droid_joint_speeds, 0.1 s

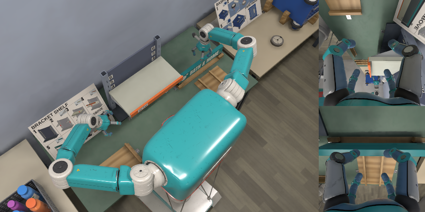R joints 32 79 -53 74 -89 67 -39, 402 -594 186, 0 3 -100, -78 -63 -2, 69, tips 0 -41 123, 41 0 123, 0 41 123, -41 0 123. L joints 73 58 -85 105 -75 48 91, 426 135 281, -5 -50 -87, 77 53 -35, 89, tips 0 51 123, 51 0 123, 0 -51 123, -51 0 123. Torso joints 562. Base. Camera -205 453 1788, 31 -34 -89, -73 -69 1

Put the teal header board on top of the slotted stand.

[-0.01, -0.10, -0.01, -0.25, 0.02, -0.04, -0.19, 0.46, 0.000, 0.000, 0.000, 0.000, 0.000, 0.000, 0.000, 0.000, 0.000, 0.000, 0.000, 0.000, 0.00, 0.00, 0.00, 0.00, 0.00, 0.00, 0.00, 0.30, 0.000, 0.000, 0.000, 0.000, 0.000, 0.000, 0.000, 0.000, 0.000, 0.000, 0.000, 0.000, 0.000, 0.000, 0.000, 0.00]
